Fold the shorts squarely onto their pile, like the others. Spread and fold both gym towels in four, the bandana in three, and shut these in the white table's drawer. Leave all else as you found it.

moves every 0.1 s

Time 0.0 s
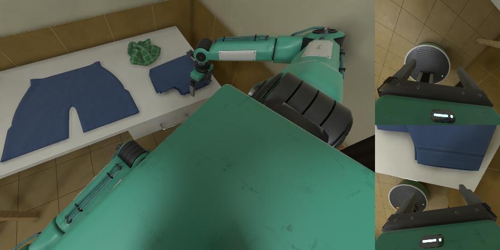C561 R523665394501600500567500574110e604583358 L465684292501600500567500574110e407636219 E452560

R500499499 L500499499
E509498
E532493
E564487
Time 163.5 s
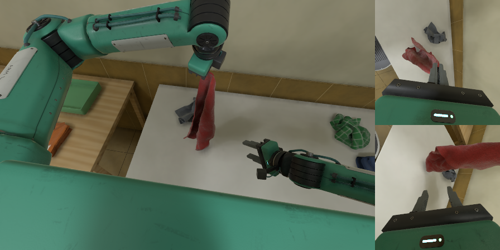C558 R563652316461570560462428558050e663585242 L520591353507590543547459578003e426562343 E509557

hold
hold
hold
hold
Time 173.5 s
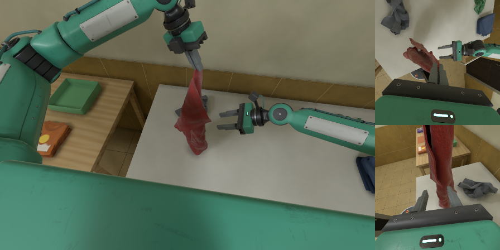C558 R537643342418553522526500597050e652588272 L516591356542590488574458447003e407570336 E509557

R483508503
R483508503
R482509503
R482510503
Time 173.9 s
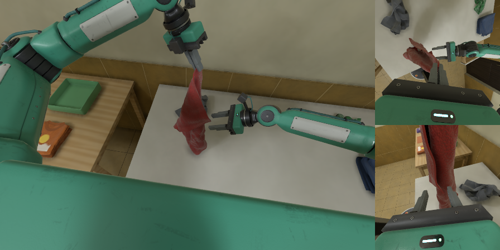C558 R529647344418553522526500597050e647591279 L516591356542590489574458447003e407570337 E509557

R483510502
R484508502
R490504501
hold
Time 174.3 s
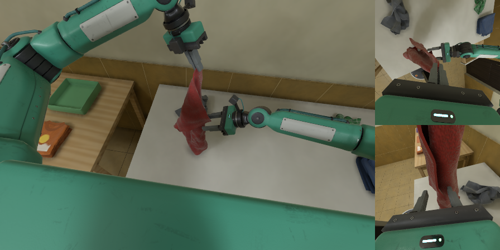C558 R524650345418553522526500597050e643593283 L516591356542590488574458447003e407570336 E509557

hold
R500499498
hold
hold
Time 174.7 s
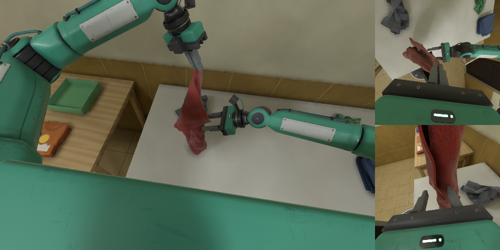C558 R524650345418553522526500597050e643593283 L516591356542590489574458447003e407570337 E509557

hold
R499499499500500500494
hold
R500499498500500500494
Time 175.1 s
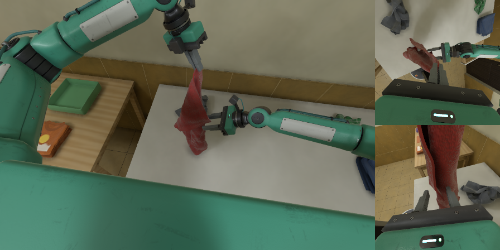C558 R524650345418553522526500597038e643593283 L516591356542590488574458447003e407570336 E509557

hold
R499499499500500500494
R499499499
R499499499500500499494
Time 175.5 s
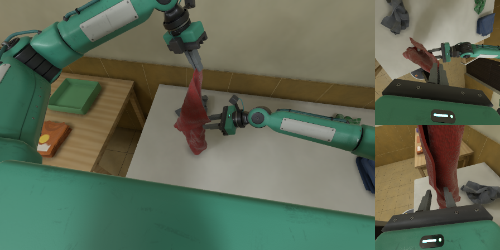C558 R524650345418553522526500597026e643593283 L516591356542590488574458447003e407570337 E509557

hold
R499499498500500500494
hold
R500499499500500500494
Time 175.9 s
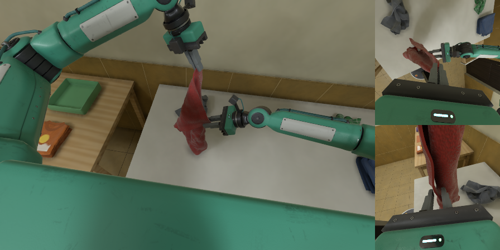C558 R524650345418553522526500597014e643593283 L516591356542590488574458447003e407570337 E509557

hold
R499499499500500500495
hold
R499499498501500500497
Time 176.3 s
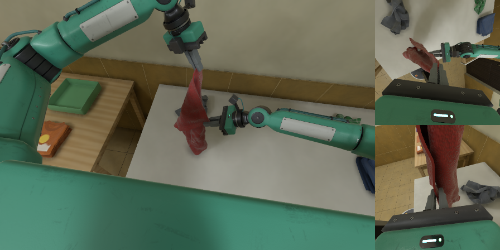C558 R524650345418553522526500597003e643593283 L516591356542590488574458447003e407570336 E509557

hold
R500499498500500500497
hold
R499499499
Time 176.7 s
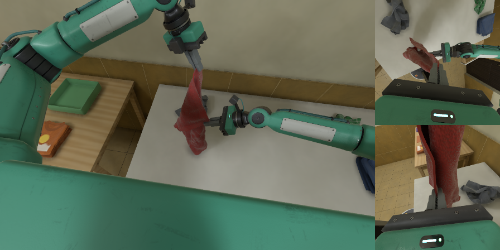C558 R524650345418553522526500597003e643593283 L516591356542590488574458447003e407570337 E509557

R499499499500500500504
hold
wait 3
R500499499
R501498499500500499500 L499499498500499500500
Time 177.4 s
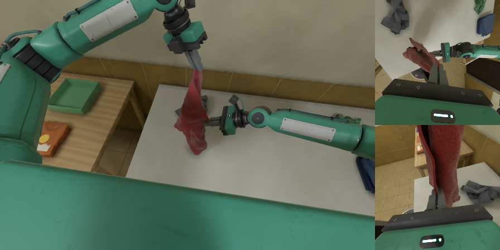C558 R524650345418553522526500597003e643593283 L516591356542590488574458447003e407570337 E509557

R503497498501501498500e501491504 L498499498500497500500
R505497498501501497500 L497499498500495500500
R507496498501500496500 L497500498500493499500
R509495497500500495500 L497500498499492499500
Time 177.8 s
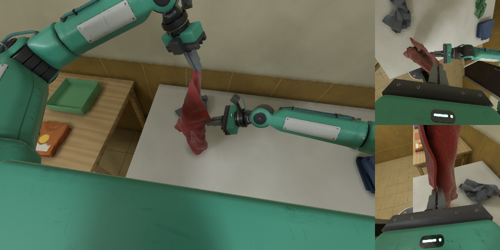C558 R527649345420556523527498596003e644589284 L515591356543590491577458452003e406570336 E509557

R511493497501501494500 L496500499499490500500
R512493497501501493500 L495500498499488500500
R512492497501500492500 L495500497499487500500
R512491497501500492500 L494500498499487500500
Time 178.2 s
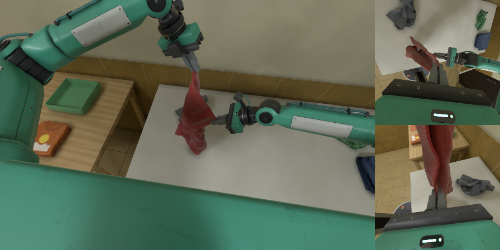C558 R532647344427563525527494596003e647582284 L513592356544590498584457467003e402570334 E509557

R512491497501501493500 L494500498499487499500
R513491497501501493500 L495501499499486499500
R512490497501501492500 L495501498499486500500
R512490497502501492500e503486500 L495500498498487500500
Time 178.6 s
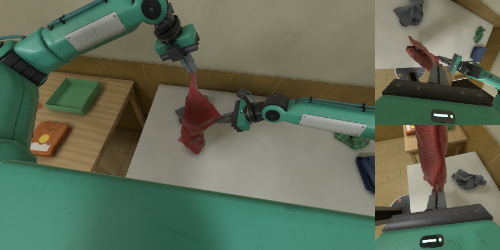C558 R538643344435571526528490596003e650576282 L511592355544589505589457486003e399570333 E509557

R512489498502501492500e502485501 L494500498498487500500
R512488498501501492500 L494500498499486500500
R511488497501501492500 L494500498499486500500
R510488497501501492500 L495500498499486499500
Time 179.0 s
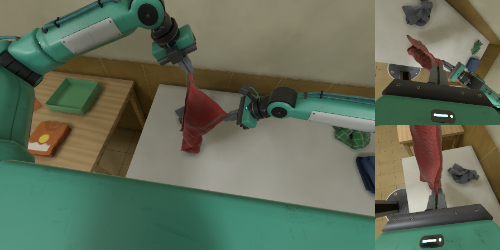C558 R543638343444578529527484595003e651570281 L509593355543590512590456506003e397570332 E509557

R510488498501500492500 L495501498499487499500e496497498
R510488498501500492500 L494501498499487500500
R508487498501501493500 L494500498499487500500
R507486498501501493500 L495500498499486500500
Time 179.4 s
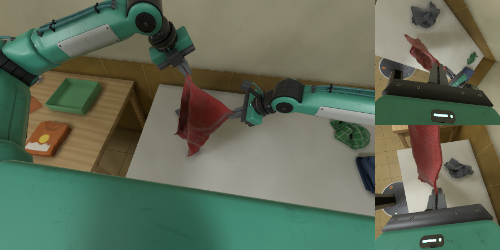C558 R548633343454583530526480594003e652565281 L506594355540590519587456524003e396569331 E509557

R507485499502501492500 L495500498499486500500
R507485499502501492500 L495500498499487500500
R506485498501501492500 L494501498498487499500
R505483498501501492500 L494501498498486499500
